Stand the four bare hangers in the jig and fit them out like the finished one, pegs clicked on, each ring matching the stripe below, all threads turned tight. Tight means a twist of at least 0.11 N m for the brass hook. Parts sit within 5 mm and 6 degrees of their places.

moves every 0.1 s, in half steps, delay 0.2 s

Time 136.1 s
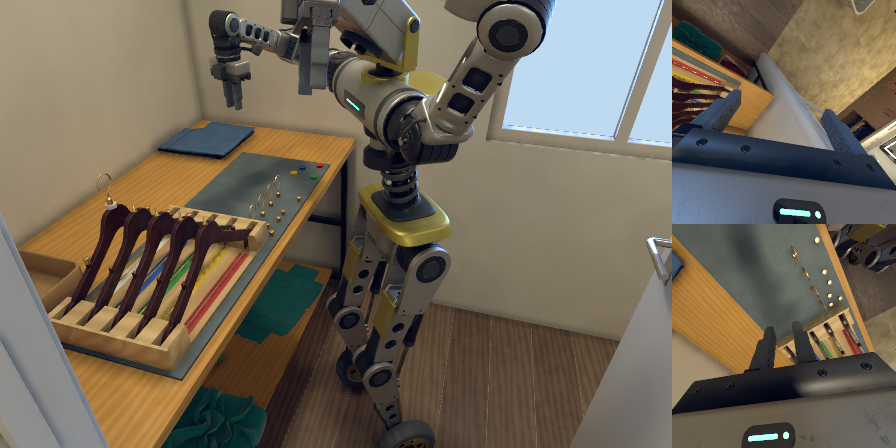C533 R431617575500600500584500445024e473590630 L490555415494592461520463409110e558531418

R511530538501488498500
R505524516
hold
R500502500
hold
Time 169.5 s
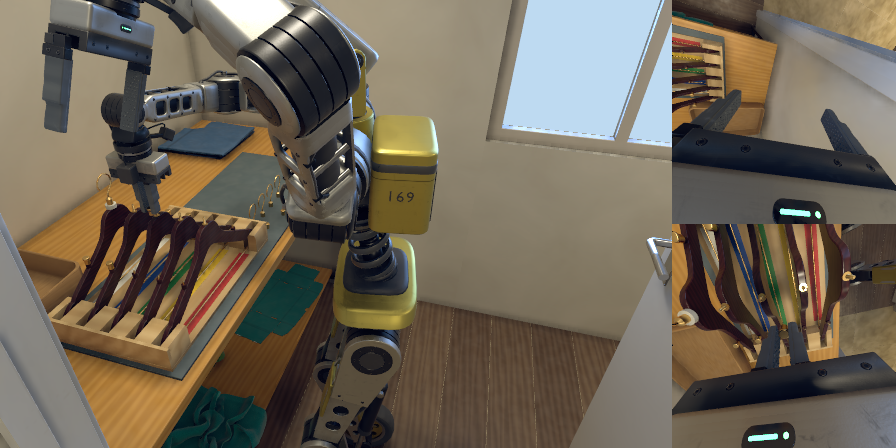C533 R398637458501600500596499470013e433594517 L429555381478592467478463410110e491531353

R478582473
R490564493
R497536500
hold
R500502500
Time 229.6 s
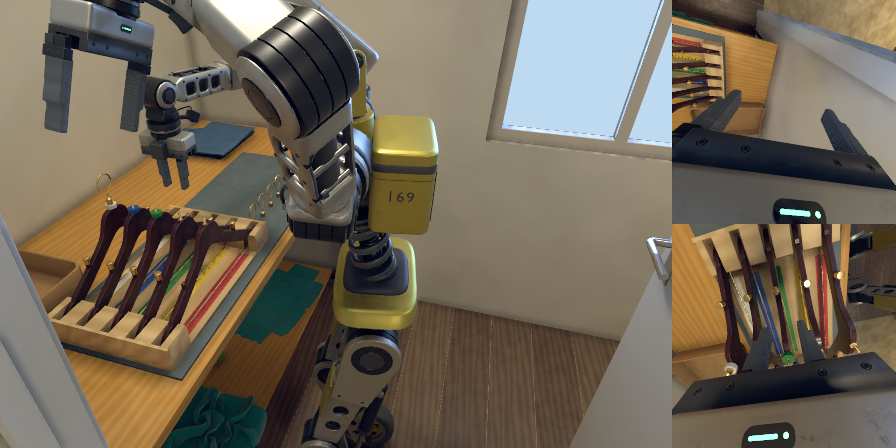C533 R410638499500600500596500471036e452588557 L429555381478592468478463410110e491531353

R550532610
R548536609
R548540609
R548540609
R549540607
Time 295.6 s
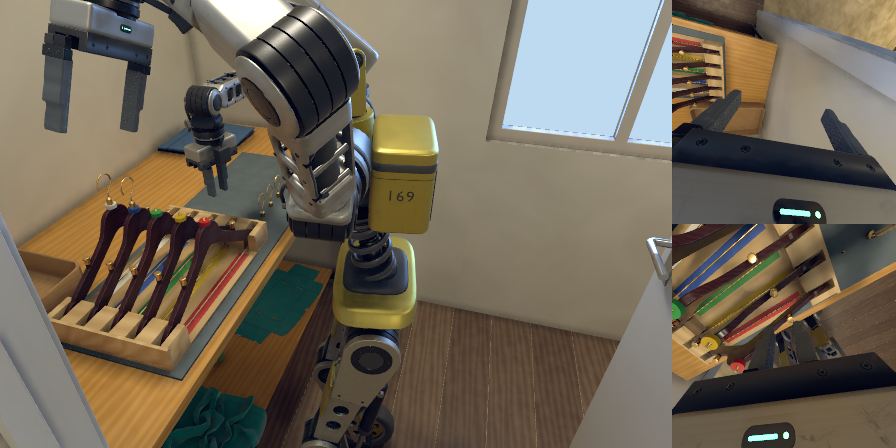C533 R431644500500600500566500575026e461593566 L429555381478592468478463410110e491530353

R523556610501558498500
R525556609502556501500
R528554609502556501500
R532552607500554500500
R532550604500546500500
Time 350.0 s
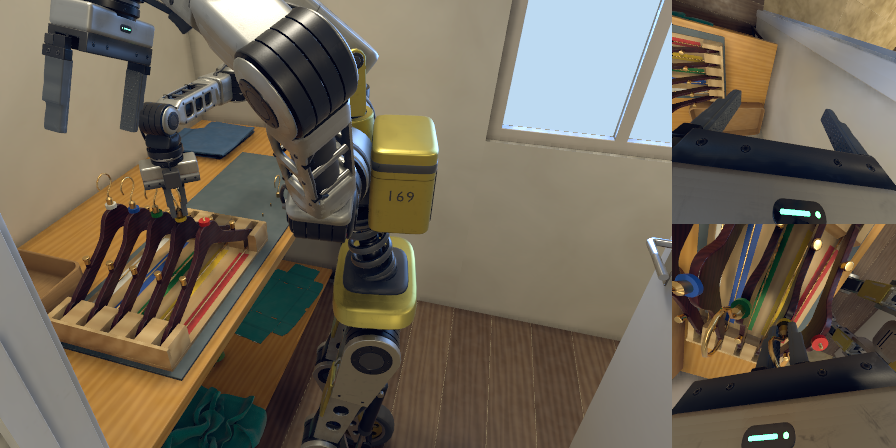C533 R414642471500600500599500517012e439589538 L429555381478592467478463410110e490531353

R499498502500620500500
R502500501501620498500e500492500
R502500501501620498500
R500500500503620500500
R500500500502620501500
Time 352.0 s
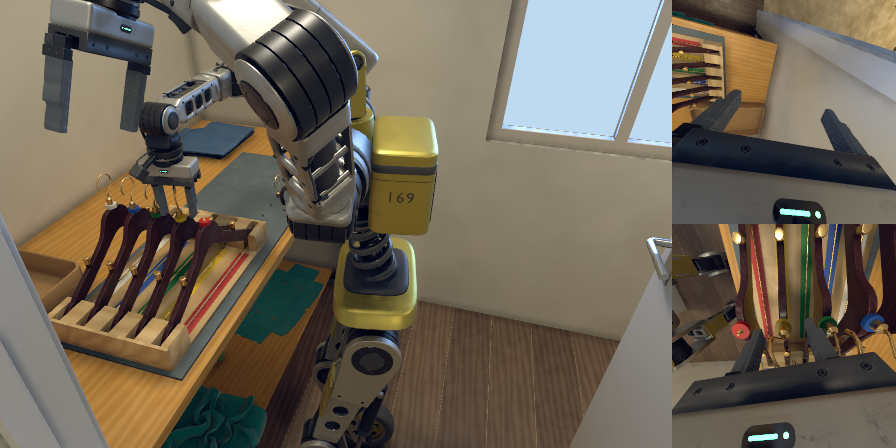C533 R414642471500600500401500513055e439587538 L429555381478592467478463410110e490531353

hold
R500500500500450500500e500496500
R500500500500400500500
R500500500500382500500
R502500501498380499500
R500500500498380499500e500504500
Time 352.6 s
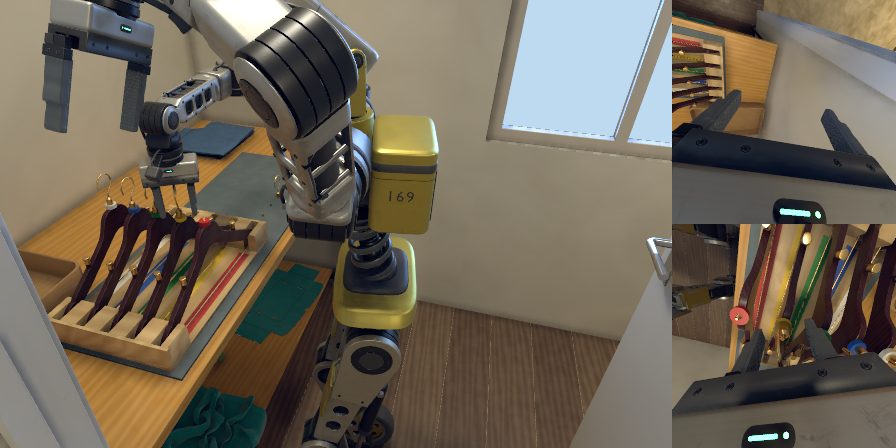C533 R414642471500600500416500446055e439587538 L429555381478592467478463410110e490531353

R500500500500380500500
R500500500500380500500
R500500500500380500500e500500500
R500500500500380500500
R500500500500380500500
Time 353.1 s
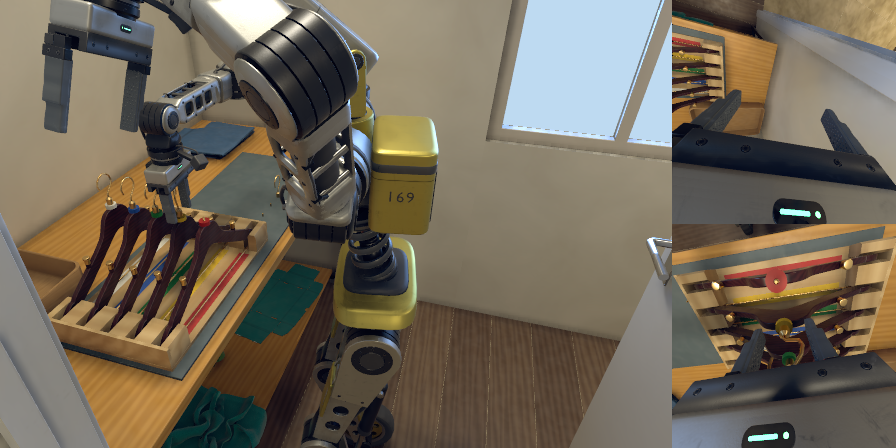C533 R414642471500600500512500401055e439588538 L429555381478592468478463410110e490531353

R500500500500380500500
R500500500500380500500e500500500
R500502500500380500500
R500500500500380500500
R500500500500380500500e500500500
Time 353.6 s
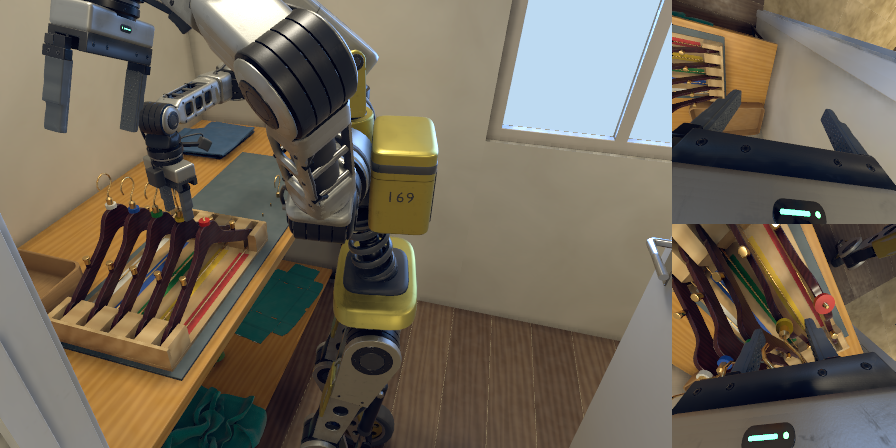C533 R414642471500600500595500468055e439589538 L429555381478592467478463410110e490531353

R500500500500380500500
R500500500500380500500
R500500500500380500500
R500500500498380499500e500500500
R500500500498380499500
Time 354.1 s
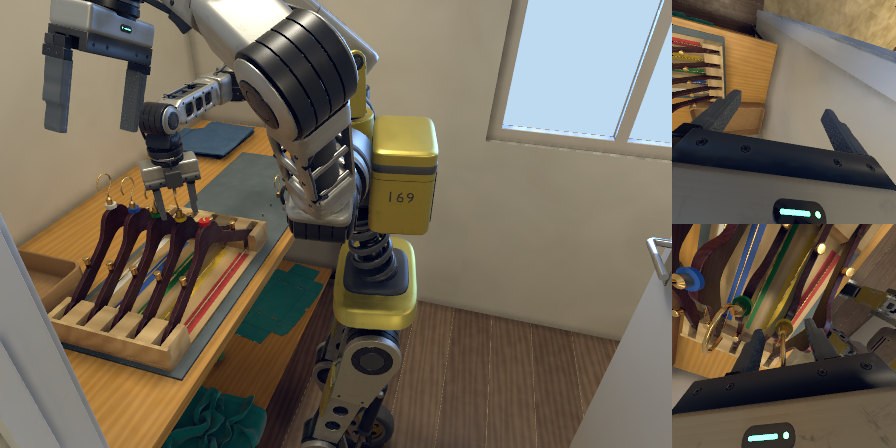C533 R414642471500600500578500563055e439590538 L429555381478592467478463410110e490531353

R500500500500380500500
R500500500500380500500
R500500500500380500500e500500500
R500500500500380500500
R500500500500380500500
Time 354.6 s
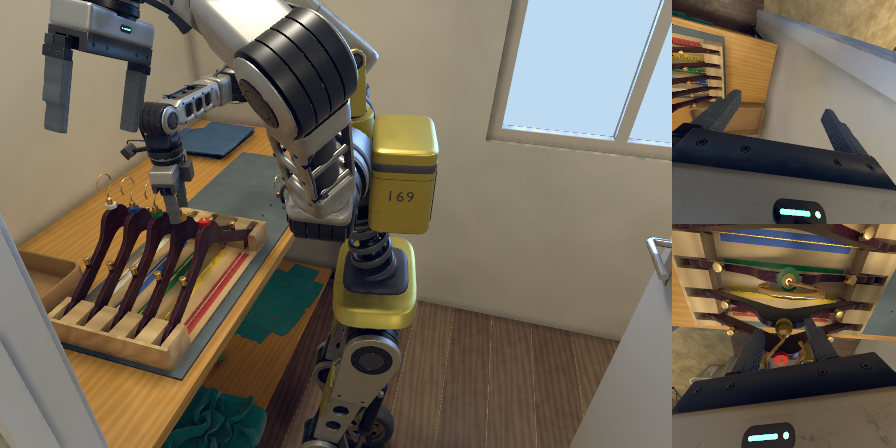C533 R414642471500600500477500597055e439591538 L429555381478592467478463410110e490531353

R500500500498388499500e502500501
R500500500498420499500
R499500502500458500460
R500500500500484500460
R500500500500496500460
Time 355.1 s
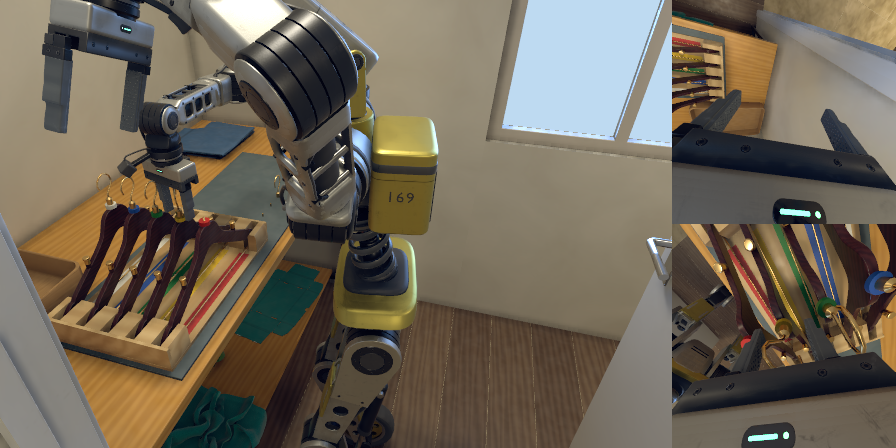C533 R414642471500600500413500549050e439591538 L429555381478592468478463410110e490531353

R500500500500500500480
hold
hold
R500500500500508500500
R500500500500550500500
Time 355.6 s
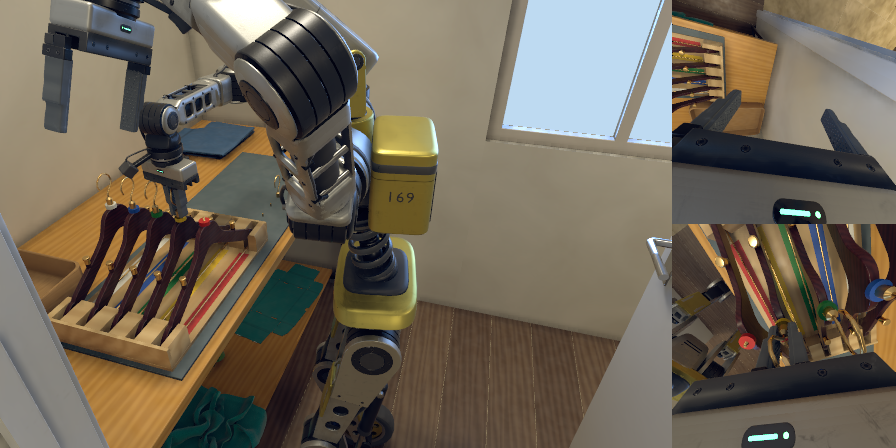C533 R414642471500600500412500547012e439591538 L429555381478592467478463410110e490531353

R500500500500594500500
R500500500500616500500e502494504
R500500500502620501500
R500500500502620501500
R500500500502620501500
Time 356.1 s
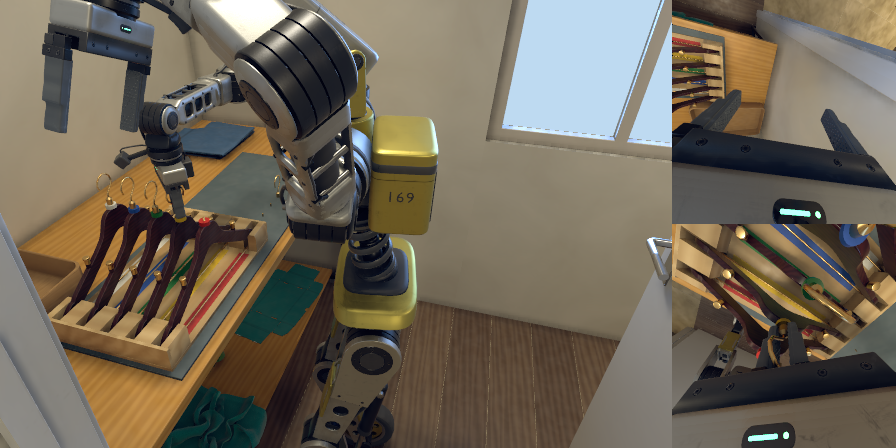C533 R414642471501600500484500599012e439590538 L429555381478592467478463410110e490531353

R499500502502620501500e500496500
R499500502502620501500
R499500502502620501500
R500500500503620500500e500492500
R502500501501620498500
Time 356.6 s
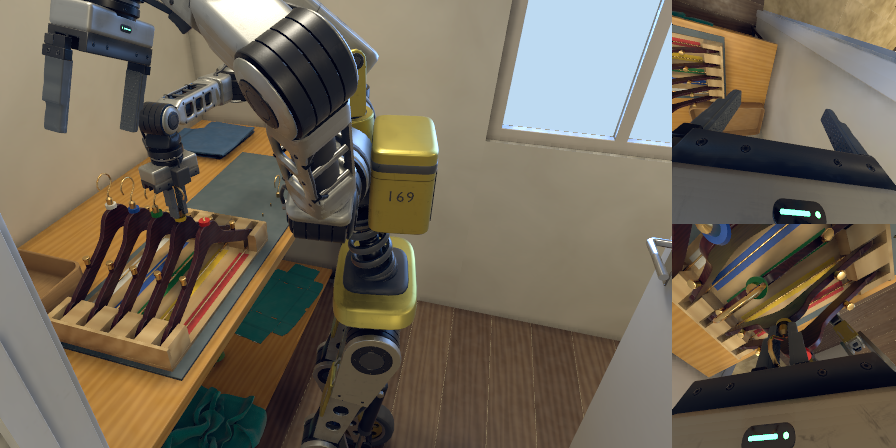C533 R414642471500600500575500566012e439590538 L429555381478592467478463410110e490531353

R502500501501620498500
R500500503503620500500
R500500503503620500500e500494500
R502500501501620498500
R502500501501620498500
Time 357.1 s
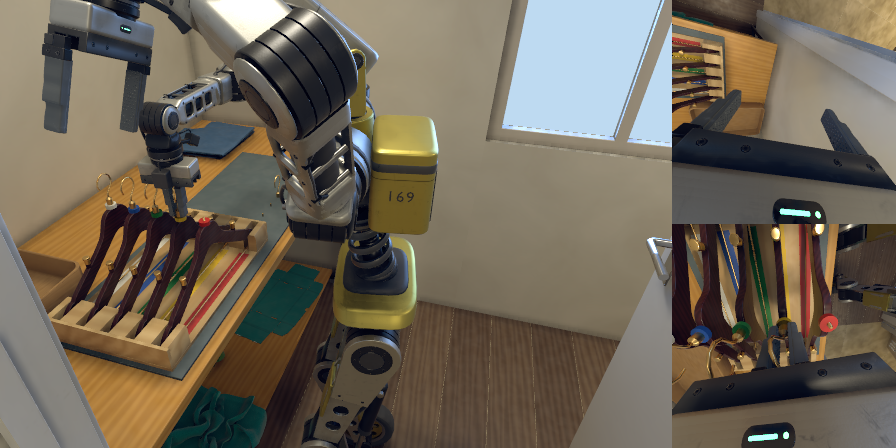C533 R414642471500600500587500451012e439589538 L429555381478592467478463410110e490531353

R502500501501620498500e500490497
R502500501501620498500
R502500501501620498500
R502500501501620498500
R502500501500620500500
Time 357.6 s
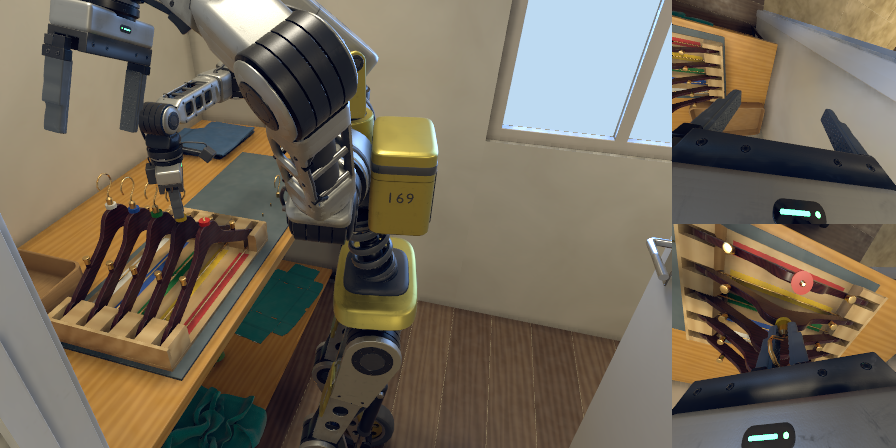C533 R414642471500600500494500400012e439588538 L429555381478592468478463410110e490531353

R500500500500620500500e500494500
R500500500500620500500
R500498500500620500500
R500498500500620500500e500492497
R500498500500614500500
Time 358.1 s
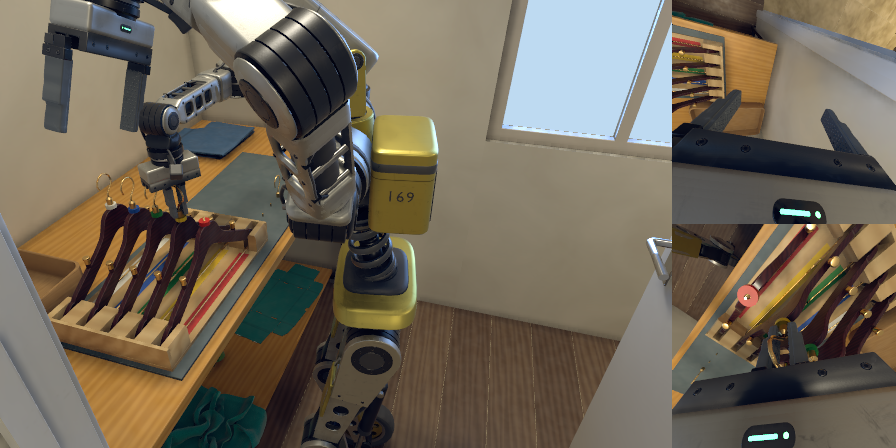C533 R414642471500600500407500462012e439587538 L429555381478592467478463410110e490531353

R500498500500580500500
R500500500500542500540
R500500500500518500540
R500500500500506500525
hold
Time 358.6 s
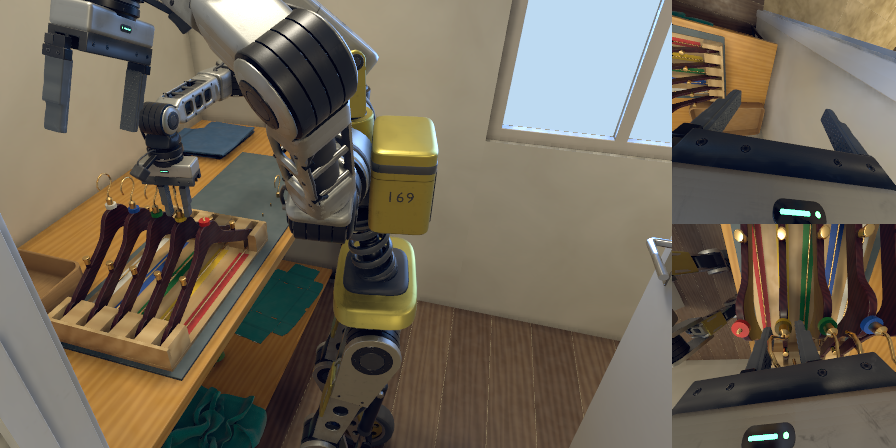C533 R414642471500600500401500513053e439586538 L429555381478592468478463410110e490531353

hold
hold
R500500500500450500500
R500500500500400500500e500500500
R500500500500380500500
R500500500500380500500
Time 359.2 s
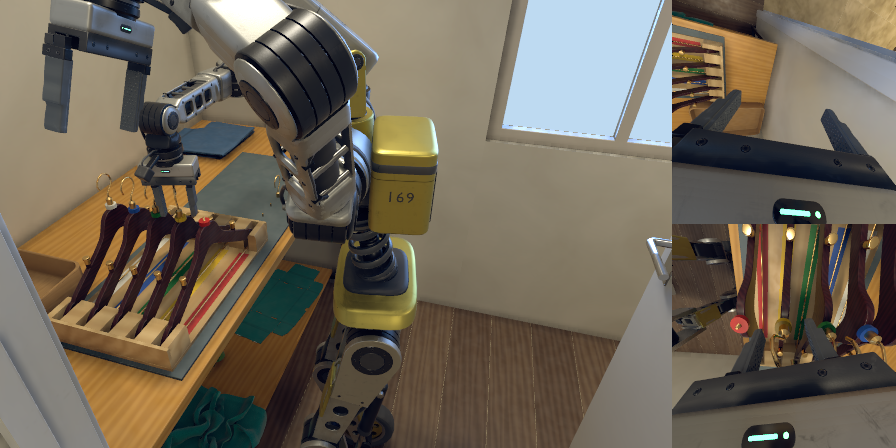C533 R414642471500600500406500467055e439587538 L429555381478592467478463410110e490531353

R501500498500380500500
R500500500500380500500e500500500
R500500500500380500500
R500500500500380500500
R500500500500380500500
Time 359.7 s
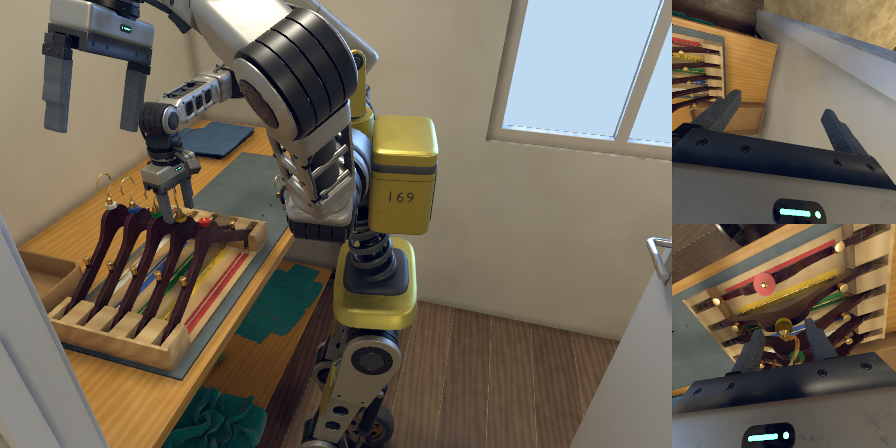C533 R414642471500600500478500402055e439588538 L429555381478592467478463410110e490531353

R500500500500380500500e500502500
R500500500500380500500
R500500500500380500500
R500500500501380498500e500500500
R500500500501380498500
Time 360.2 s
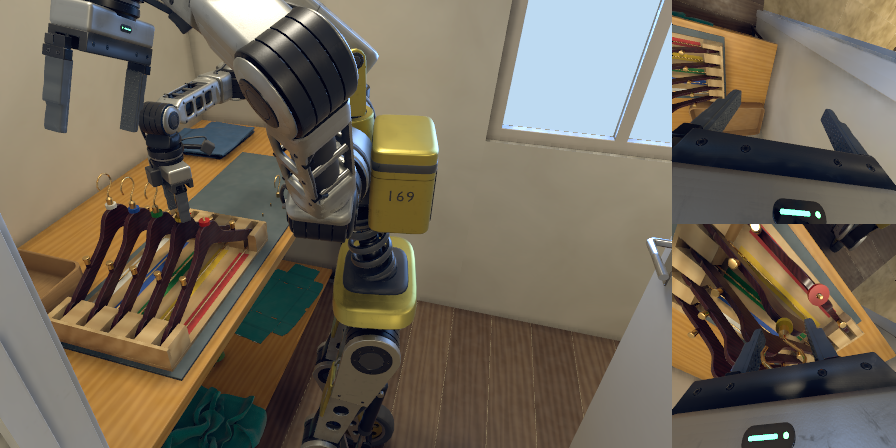C533 R414642471500600500579500438055e439589538 L429555381478592467478463410110e490531353

R500500500500380500500
R500500500500380500500
R500500500500380500500e500500500
R500500500498380499500
R500500500498380499500
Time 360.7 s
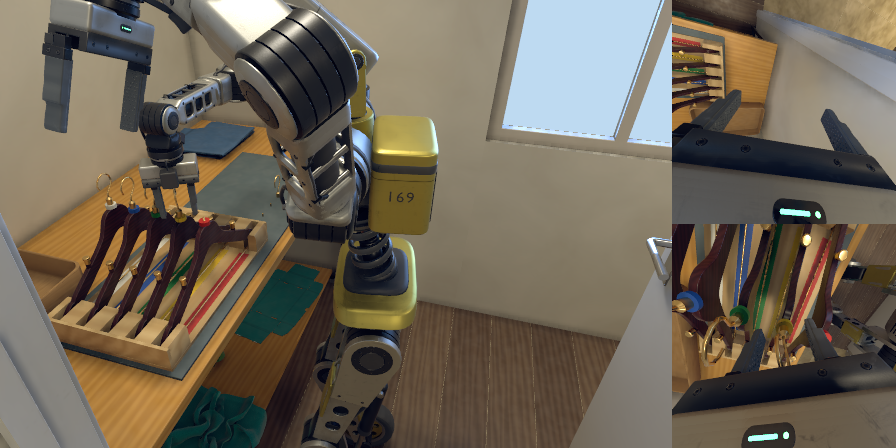C533 R414642471500600500590500544055e439590538 L429555381478592467478463410110e490531353

R500500500500380500500e500500500
R500500500499380502500
R500500500500380500500
R500500500500380500500e500500500
R500500500500380500500
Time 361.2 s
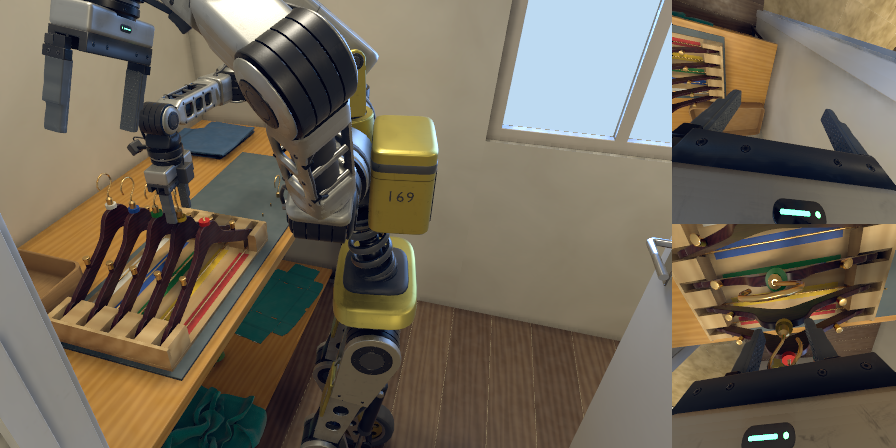C533 R414642471500600500499500600055e439591538 L429555381478592467478463410110e490531353

R500500500500380500500
R500500500500388500500
R500500500498420499500e502498501
R500500500498456499460
R499500502500484500460
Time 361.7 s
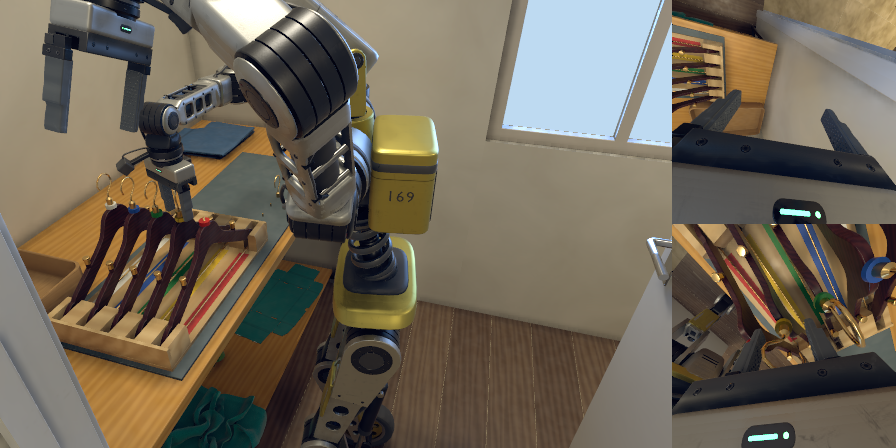C533 R414642471500600500414500550053e439591538 L429555381478592468478463410110e490531353

R500500500500496500463
R500500500
R500500500500508500500
R500500500500546500500
R500500500500588500500
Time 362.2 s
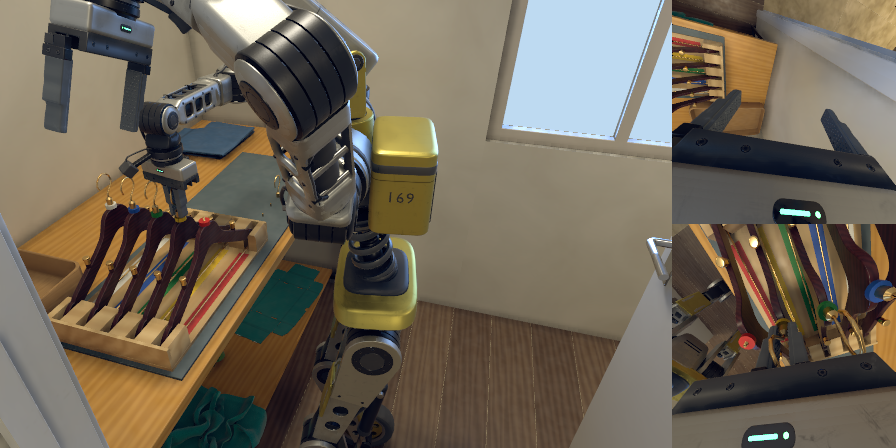C533 R414642471500600500412500548013e439591538 L429555381478592467478463410110e490531353

R500500500500606500500
R500500500500610500500e500494500
R500500500502610501500
R500500500502610501500
R500500500500610500500
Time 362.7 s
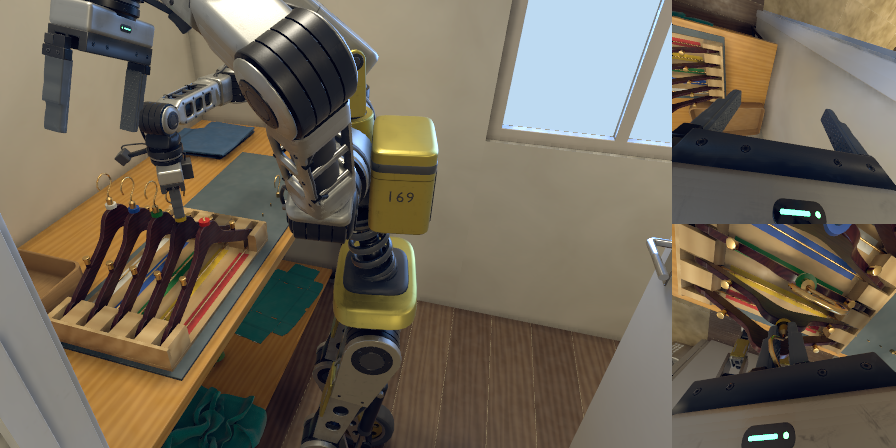C533 R414642471500600500486500599013e439590538 L429555381478592467478463410110e490530353

R500500500500612500500e500494497
R500500500500612500500
R500500500500610500500
R500500500500610500500
R500500500500610500500e500494500
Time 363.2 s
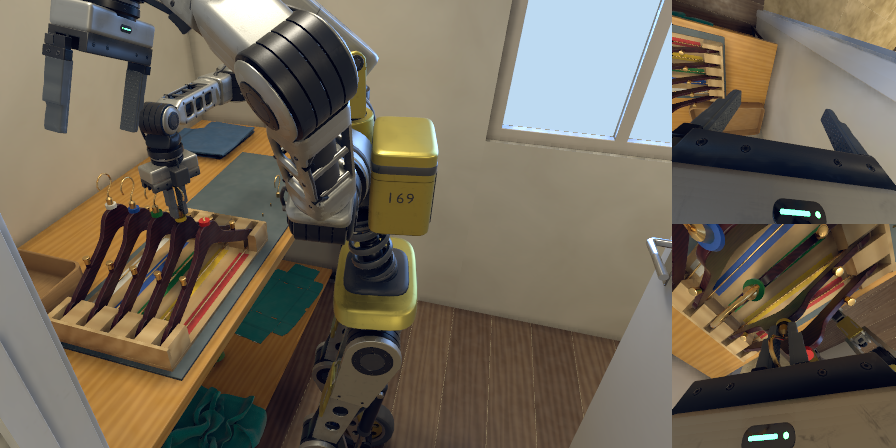C533 R414642471500600500578500562012e439590538 L429555381478592468478463410110e490531353

R500500500500610500500
R500500500500610500500
R502500501501610498500
R502500501500606500500e500492497
R500500500500576500500
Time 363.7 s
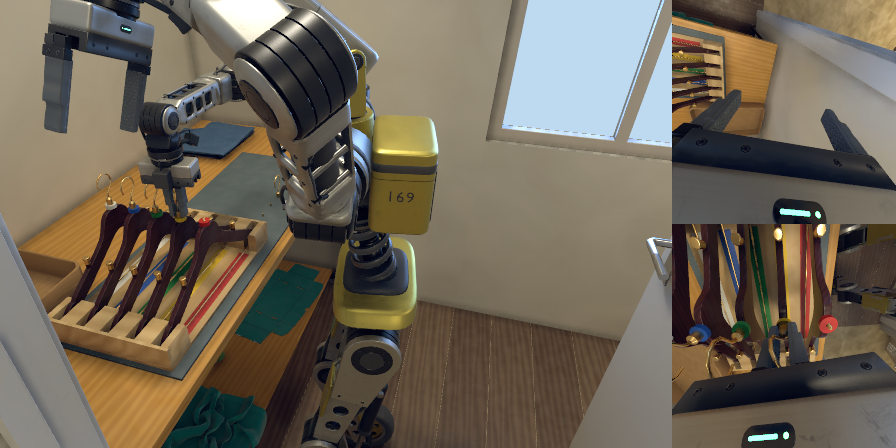C533 R414642471500600500594500465013e439590538 L429555381478592467478463410110e490531353

R499500502500542500500
R499500502501520498500
hold
R502500501500504500500
hold
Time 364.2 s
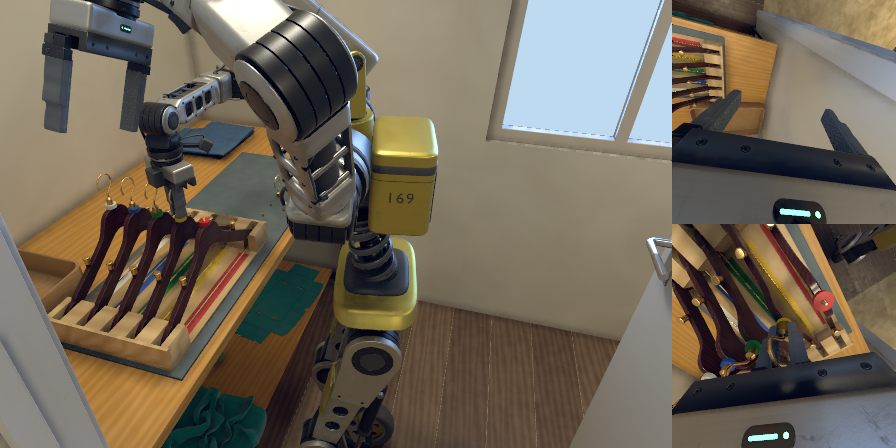C533 R414642471500600500575500434013e439589538 L429555381478592468478463410110e490531353

hold
R499500502501502498533
hold
R500500500500502500500
hold
